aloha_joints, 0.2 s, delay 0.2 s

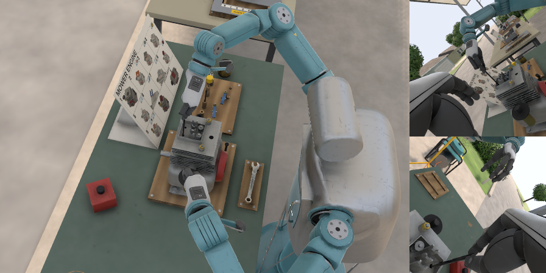R joints 141 35 -106 90 135 -54 -42, 550 -67 1100, 26 7 -96, 6 99 9, 0, tips 16 37 124, 17 53 126, 7 45 63. L joints 106 65 -53 105 123 -73 -20, 479 211 1127, 13 -32 -94, -35 87 -34, 82, tips 15 2 125, 21 -96 126, 4 -96 125. Torso joints 187. Base. Camera 459 779 2169, 1 -59 -81, -99 -14 9
[1.843, 1.133, -0.930, 1.832, 2.146, -1.272, -0.347, 0.86, 0.015, 0.002, 0.125, 0.021, -0.096, 0.126, 0.004, -0.096, 0.125, 2.461, 0.608, -1.845, 1.569, 2.348, -0.949, -0.730, 0.00, 0.016, 0.037, 0.124, 0.017, 0.053, 0.126, 0.007, 0.045, 0.063, 0.187, 0.000, 0.000, 0.000]

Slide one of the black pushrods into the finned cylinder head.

[1.843, 1.133, -0.930, 1.833, 2.146, -1.272, -0.346, 0.86, 0.015, 0.002, 0.125, 0.021, -0.096, 0.126, 0.004, -0.096, 0.125, 2.445, 0.619, -1.847, 1.591, 2.335, -0.926, -0.727, 0.00, 0.016, 0.046, 0.122, 0.018, 0.045, 0.124, 0.007, 0.045, 0.063, 0.187, 0.000, 0.000, 0.000]
